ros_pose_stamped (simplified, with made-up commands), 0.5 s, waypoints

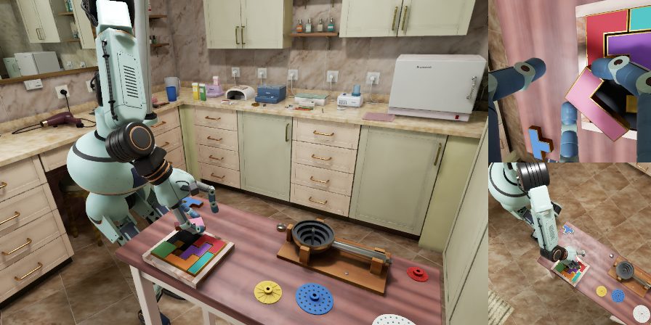R 450 -255 76, 40 32 -86, -62 -59 -51, 51, tips 0 -34 146, 28 15 147, -30 17 146. Base. Camera 798 -749 499, -38 82 -42, 91 40 -4
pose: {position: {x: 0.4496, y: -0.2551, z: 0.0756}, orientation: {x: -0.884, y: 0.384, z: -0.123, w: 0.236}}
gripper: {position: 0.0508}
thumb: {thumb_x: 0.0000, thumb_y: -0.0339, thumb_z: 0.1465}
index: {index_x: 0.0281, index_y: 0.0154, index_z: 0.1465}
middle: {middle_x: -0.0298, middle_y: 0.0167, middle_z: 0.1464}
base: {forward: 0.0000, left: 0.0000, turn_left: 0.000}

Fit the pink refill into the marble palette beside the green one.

pose: {position: {x: 0.4049, y: -0.2530, z: 0.0636}, orientation: {x: -0.943, y: 0.087, z: -0.018, w: 0.322}}
gripper: {position: 0.0361}
index: {index_x: 0.0204, index_y: 0.0147, index_z: 0.1448}
middle: {middle_x: -0.0220, middle_y: 0.0155, middle_z: 0.1444}
base: {forward: -0.0004, left: -0.0004, turn_left: 0.000}
